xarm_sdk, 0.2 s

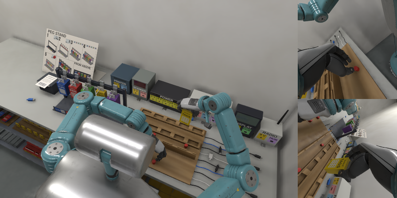R 578 -89 226, 40 6 -92, 0 100 7, 47, tips 16 15 125, 21 77 125, 4 78 125. L 377 -28 70, 0 0 -100, -7 100 0, 18, tips 15 -30 124, 21 -63 125, 4 -63 125. Base. Camera -107 -213 948, 64 31 -70, 47 -88 5
right.set_servo_cartesian([577.8, -88.6, 225.8, 175.8, 23.4, 178.2])
right.set_gripper_position(421)
right.move_thumb(15.5, 14.9, 124.8)
right.move_index(21.1, 77.3, 125.3)
right.move_middle(4.0, 77.6, 125.4)
left.set_servo_cartesian([377.1, -27.8, 70.2, -180.0, 0.1, -176.0])
left.set_gripper_position(161)
left.move_thumb(15.2, -30.1, 124.2)
left.move_index(21.4, -63.4, 125.4)
left.move_middle(3.9, -63.2, 125.4)
base.move(0.0, 0.0, 0.0)

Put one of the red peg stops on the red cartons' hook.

right.set_servo_cartesian([561.1, -110.8, 244.7, 176.2, 22.8, 176.9])
right.set_gripper_position(292)
right.move_thumb(16.1, 23.8, 124.1)
right.move_index(21.0, 71.8, 124.7)
right.move_middle(4.1, 74.3, 124.3)
left.set_servo_cartesian([377.0, -27.9, 60.2, -179.8, 0.1, -176.1])
left.set_gripper_position(163)
left.move_thumb(15.3, -30.3, 124.2)
left.move_index(21.4, -63.5, 125.4)
left.move_middle(3.9, -63.3, 125.6)
